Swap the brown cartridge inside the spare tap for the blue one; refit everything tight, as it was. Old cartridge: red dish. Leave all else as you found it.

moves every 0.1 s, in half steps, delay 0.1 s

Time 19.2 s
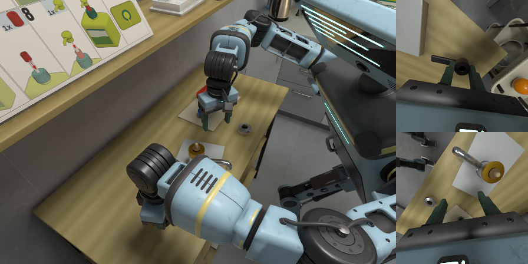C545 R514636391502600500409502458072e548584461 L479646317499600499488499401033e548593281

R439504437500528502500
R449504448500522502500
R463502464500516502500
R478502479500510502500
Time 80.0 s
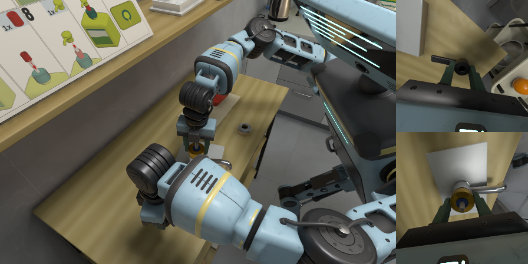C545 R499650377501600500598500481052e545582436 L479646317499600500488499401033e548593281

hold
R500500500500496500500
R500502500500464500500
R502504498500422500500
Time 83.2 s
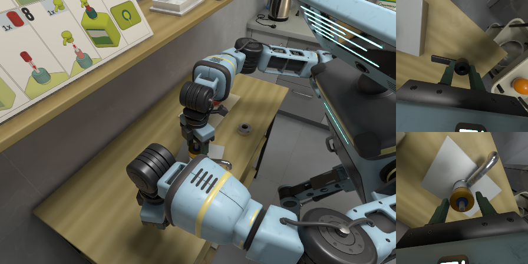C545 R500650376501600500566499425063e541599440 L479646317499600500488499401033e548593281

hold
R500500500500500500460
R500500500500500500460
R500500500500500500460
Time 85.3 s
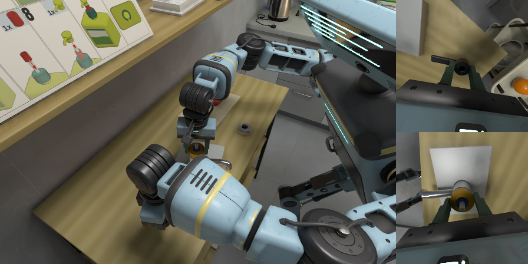C545 R499650376500600500401500516052e542594440 L479646317499600500488499401033e548593281

R503502504500610498500
R503502504500606498500
R503502504500606498500
R505502503500608498500e504484497
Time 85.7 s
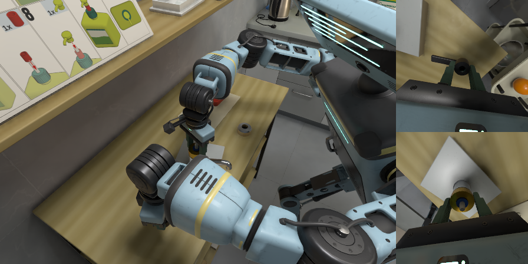C545 R499650376500600500444500583052e542592440 L479646317499600500488499401033e548593281

R505502503500608498500
R504502501500608498500
R504502501500608498500
R504502501498608498500
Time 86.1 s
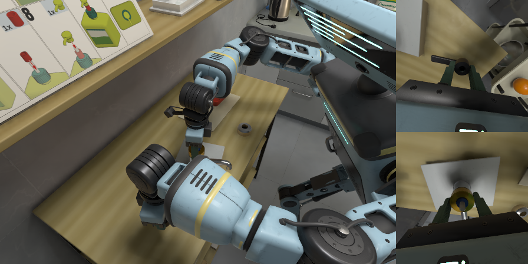C545 R499650376500600501522499598052e543589439 L479646317499600500488499401033e548593281

R504502501498606498500
R504502501498606500500e504484497
R504502499500608500500
R504502499500608500500
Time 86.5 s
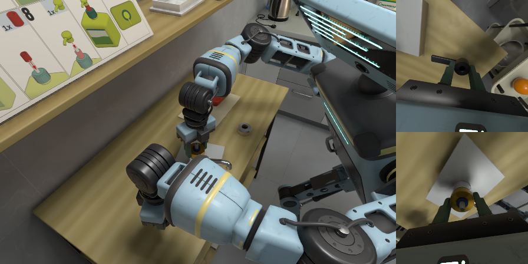C545 R499650376501600501586499551052e544587438 L479646317499600500488499401033e548593281

R502502500500606500500
R502502500500570500500
R502502500500528500500
hold
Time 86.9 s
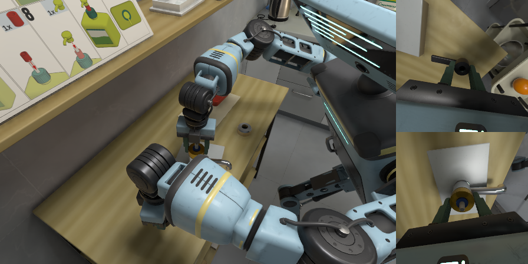C545 R499650376501600500599499487052e545584437 L479646317499600500488499401033e548593281

hold
R502502500500498500511
hold
hold
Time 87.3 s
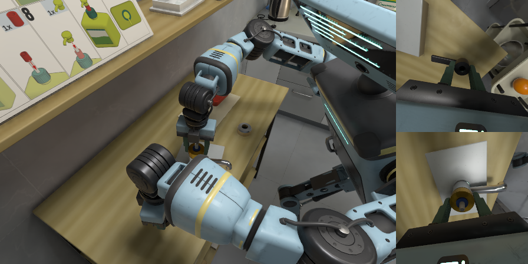C545 R499651376501600500598499481057e545584437 L479646317499600500488499401033e548593281

hold
R498498500500498500500
R500498500500464500500
R500500500500420500500e499506504
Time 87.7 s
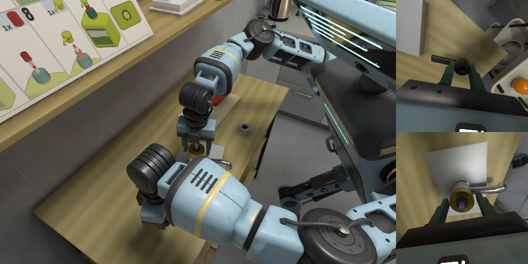C545 R499650376501600500599499485063e545584437 L479646317499600500488499401033e548593281

R500502500500398500500
R500500500500394500500
R500500500498392500500
R500500500498392500500
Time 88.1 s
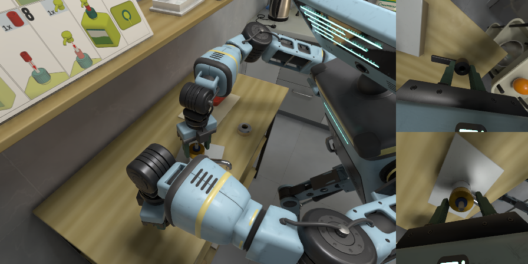C545 R500650376501600500582499557063e544586438 L479646317499600500488499401033e548593281

R500500500500392500500
R500500500500394500500
R500500500500394500500
R498500500500392502500e498506502
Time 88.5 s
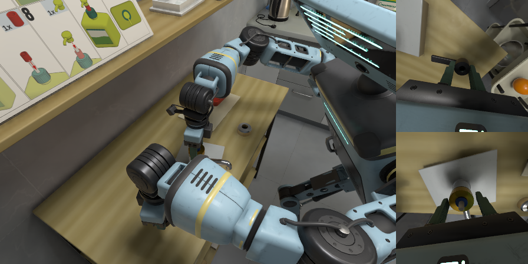C545 R500651376501600500515500599063e543590439 L479646317499600500488499401033e548593281

R500500500500392502500
R500500500500392500500
R500500500500394500500
R500500500500392500500
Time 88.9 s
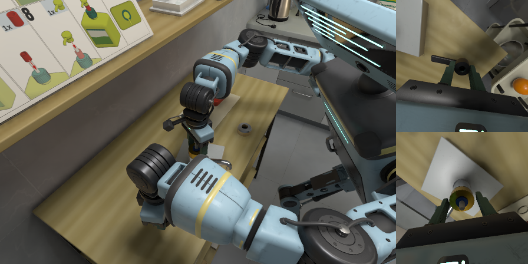C545 R499650376500600500439500579063e542592440 L479646317499600500488499401033e548593281

R500500500500392500500
R500500500500394500500
R500500500500392500500
R500502500500392500500
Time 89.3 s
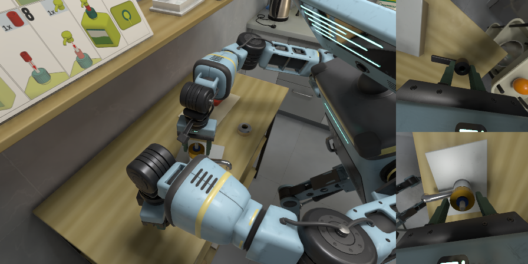C545 R500650376500600500402500520063e542595440 L479646317499600500488499401033e548593281

R500500500500392500500e500502500
R500500500500392500500
R500498500500392500500
R500498500500392500500
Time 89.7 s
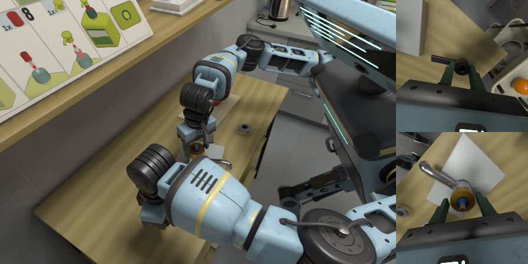C545 R500651376501600500425500434063e542596440 L479646317499600500488499401033e548593281

R500500500500394500500
R500502500500394500500
R500502500500392500500
R500500500500392500500
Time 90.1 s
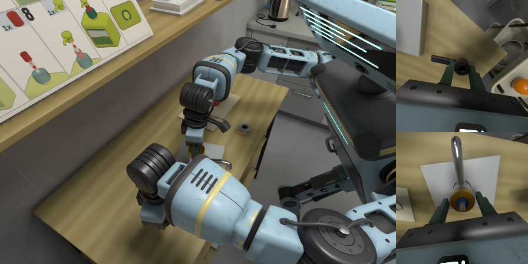C545 R500651376501600500496500400063e541599441 L479646317499600500488499401033e548593281

R500500500500392500500e500500500
R500500500500396502500
R500500500500430502500
R500500500500472500500
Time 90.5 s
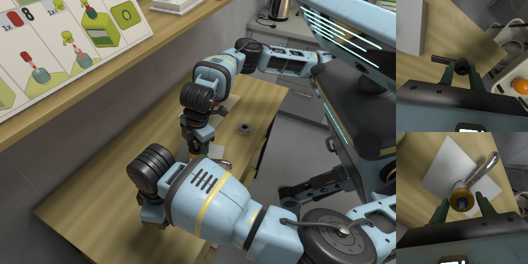C545 R500651376500600500567500425063e541599441 L479646317499600500488499401033e548593281

hold
R500500500500500500460
R500500500500500500460
R500500500500500500460
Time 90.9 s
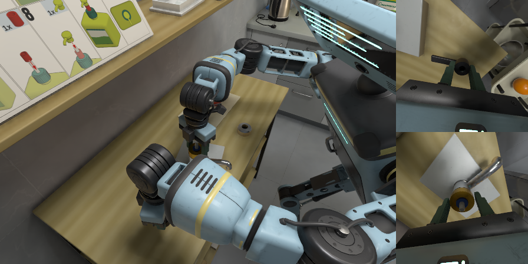C545 R500651376500600500571500430052e541600441 L479646317499600500488499401033e548593281

R500500500500500500490
R500500500500504500490
R500500500500538500490
R500500500500580500500
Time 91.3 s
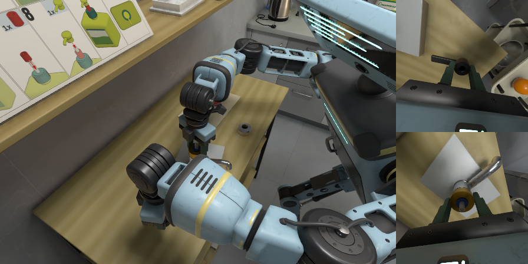C545 R500651376500600500568500426051e541600441 L479646317499600500488499401033e548593281

R500500500500602500500
R500500500500606500500
R500500500500608500500
R498500500500608500500e504488499
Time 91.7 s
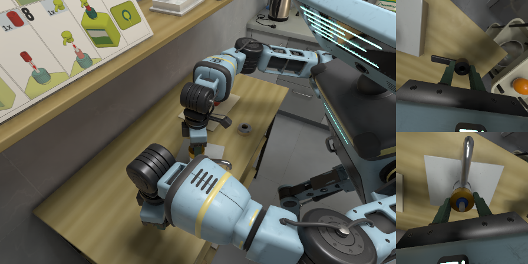C545 R500651376500600500499500400051e541599440 L479646317499600500488499401033e548593281

R498500502500608500500
R498500502500608500500
R500500502500608500500
R500500502500608500500
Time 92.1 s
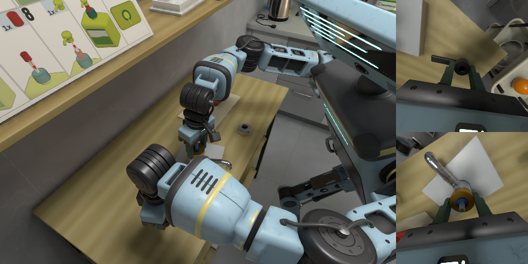C545 R500651376500600501427501432051e541597440 L479646317499600500488499401033e548593281

R501500504500608500500
R501500504498608500500e503486506
R501500504498608500500
R501500504500606500500
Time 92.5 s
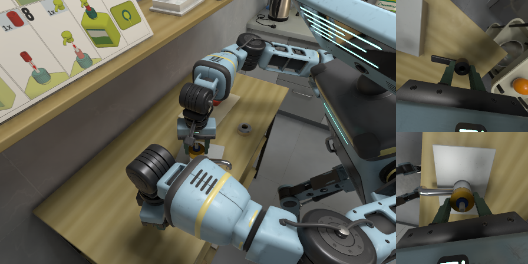C545 R499651376501600500400501507051e542595440 L479646317499600500488499401033e548593281

R503500504502606500500
R503500504502608500500
R503500504502608500500
R505500503500608500500
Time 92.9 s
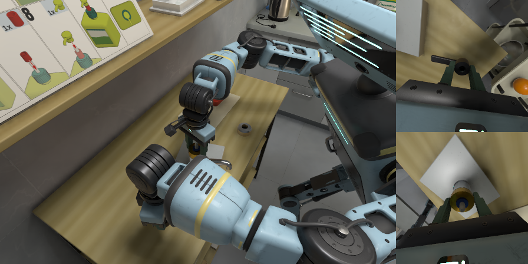C545 R499651376500600500436500577051e542593440 L479646317499600500488499401033e548593281

R505500503500608498500e504482497
R505502503500608498500
R504502501500608498500
R504502501500608498500
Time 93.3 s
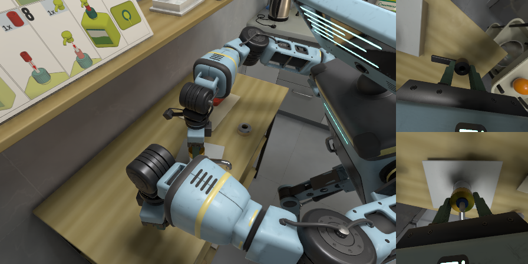C545 R499651376500600500512500599051e543590439 L479646317499600500488499401033e548593281

R504502501500608498500
R504502501500608498500
R504502499500608498500
R504502499500606498500
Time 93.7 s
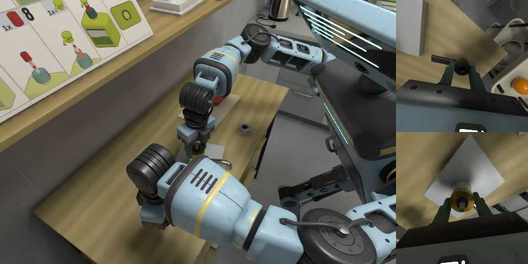C545 R499651376500600501581500559051e544588438 L479646317499600500488499401033e548593281

R504502499498606498500
R504502499498606500500e508478497
R502502500500572500500
R502502500500528500500
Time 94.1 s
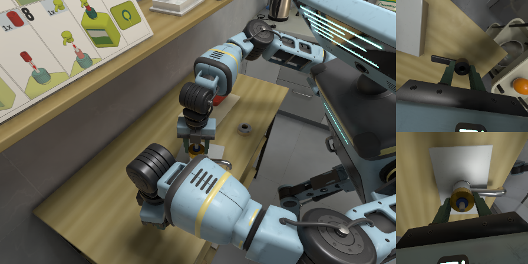C545 R499651376500600500599500486051e545584437 L479646317499600500488499401033e548593281

hold
hold
R502502500500498500512
hold
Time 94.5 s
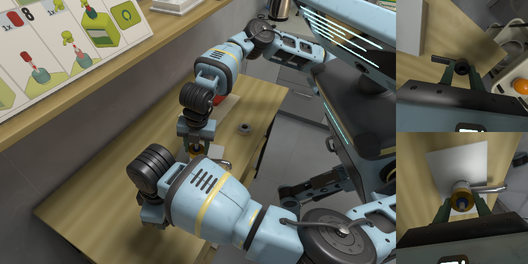C545 R499651376500600500598500481051e545583437 L479646317499600500488499401033e548593281

hold
R500498500500500500500
R500498500500484500500
R500500498500442500500
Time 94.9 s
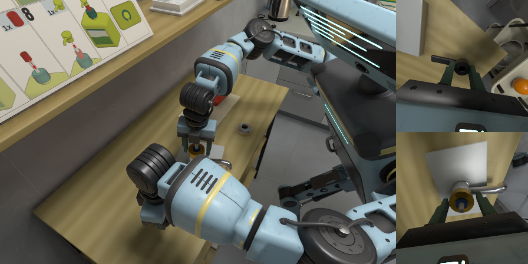C545 R500651376501600500598499482063e545583437 L479646317499600500488499401033e548593281

R500500500500406500500
R498500500500394500500
R498500500500392500500
R500500500500392500500
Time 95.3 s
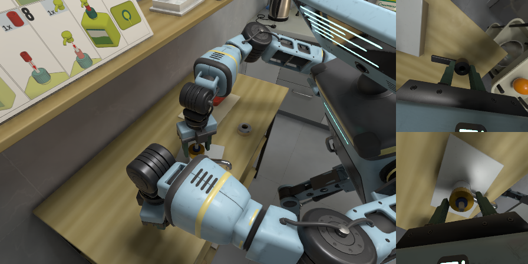C545 R499651376501600500588499548063e544586438 L479646317499600500488499401033e548593281

R500500500500392500500
R500500500500392500500
R500500500500392500500
R500500500500392500500e498508502
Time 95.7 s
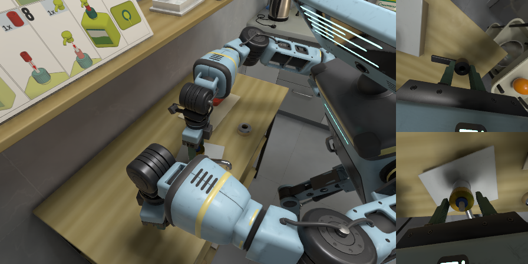C545 R499651376501600500525499597063e543590439 L479646317499600500488499401033e548593281

R500502500500392500500
R500500500500394500500
R500500500500392500500
R500500500498392500500
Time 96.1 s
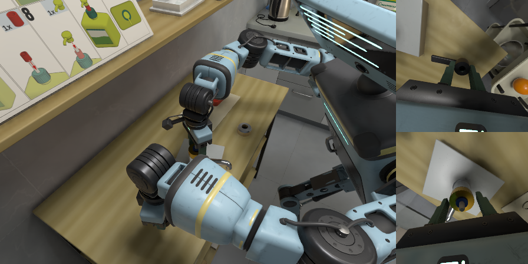C545 R499651376501600501456500590063e542593439 L479646317499600500488499401033e548593281

R502500500498394500500
R500500500500392500500
R500500500500392500500e497504496
R500500500500394500500
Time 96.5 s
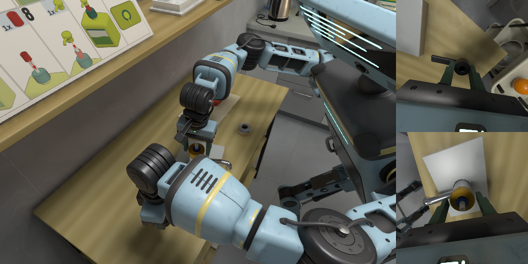C545 R500651376501600500402501519063e542595440 L479646317499600500488499401033e548593281

R500500500500392500500
R500502500500392500500
R500500500500394500500
R500500500500392500500
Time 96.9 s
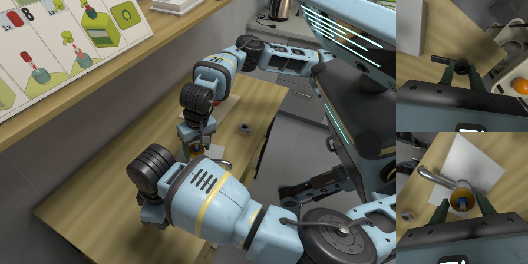C545 R500651376501600500418501442063e541597440 L479646317499600500488499401033e548593281

R500500500500392500500
R498500500500392500500
R500500500500394500500
R500500500500392500500e500500502
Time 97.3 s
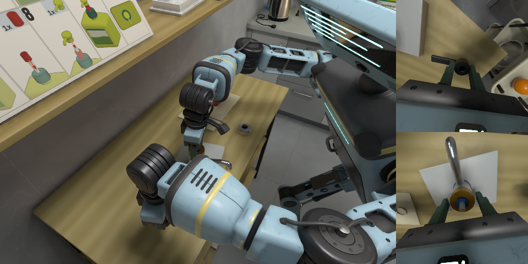C545 R499651376501600500486500401063e541599440 L479646317499600500488499401033e548593281

R500500500500392500500
R500498500500392500500
R500500500500410500500
R500500500500450500500
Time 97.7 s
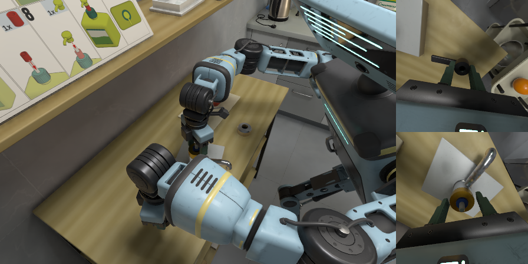C545 R500651376501600500554500416063e541600440 L479646317499600500488499401033e548593281

hold
R500500500
R500500500500502500460
R500500500500500500460
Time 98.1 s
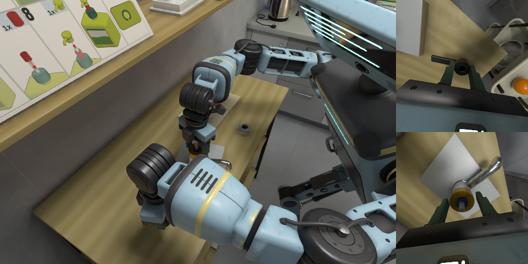C545 R499651376501600500571500430063e541600440 L479646317499600500488499401033e548593281

R500500500500500500460
R500500500500500500490
R500500500500516500490
R500500500500556500490
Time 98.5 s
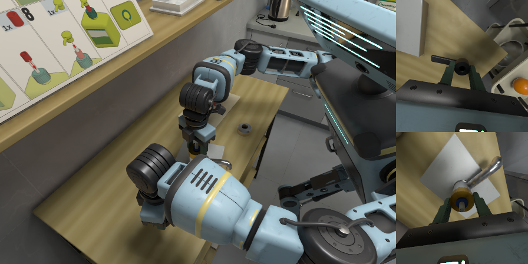C545 R499651376501600500570500429051e541600440 L479646317499600500488499401033e548593281

R500500500500588500500
R500500500500598500500
R500500500500600500500e500490502
R500500500500602500500
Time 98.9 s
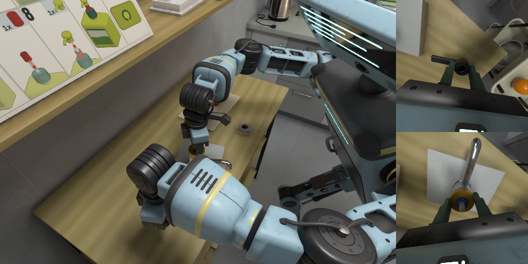C545 R500651376501600500514500401051e541600440 L479646317499600500488499401033e548593281

R500500502500602500500
R500500502500602500500
R500500502500596500500
R500500502500582500500
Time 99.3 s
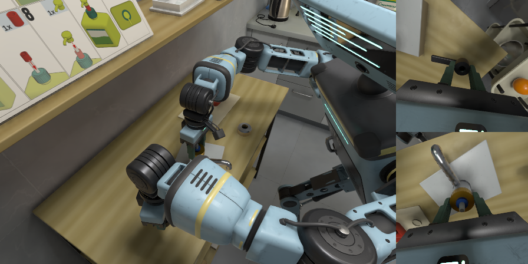C545 R499651376500600500442500419051e541598440 L479646317499600500488499401033e548593281

R500500502500566500500
R500500502500550500500e502492502
R500500502500538500500
R501500504500528500500
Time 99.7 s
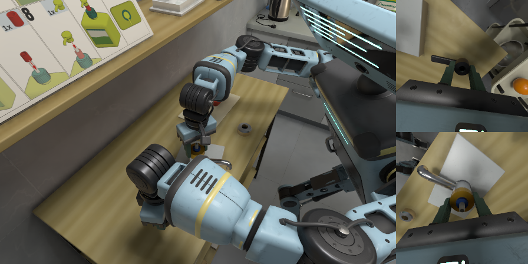C545 R499651376500600500412500453051e541597440 L479646317499600500488499401033e548593281

R501500504500520500500
hold
hold
R500500500500500500500
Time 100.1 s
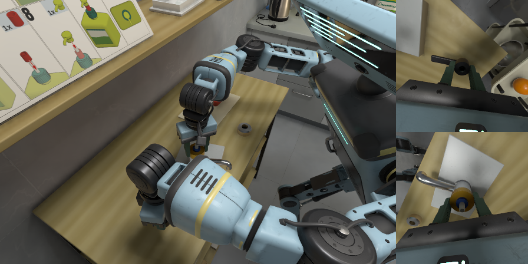C545 R499651376500600500407500462050e541597440 L479646317499600500488499401033e548593281

hold
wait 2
R500500502500500500522
hold
hold
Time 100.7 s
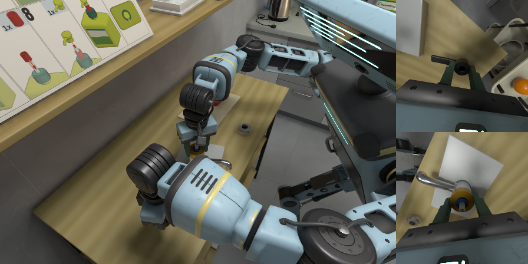C545 R499651376500600500407500462050e542597440 L479646317499600500488499401033e548593281

hold
hold
R500486500500496500500
R500466502500490500507
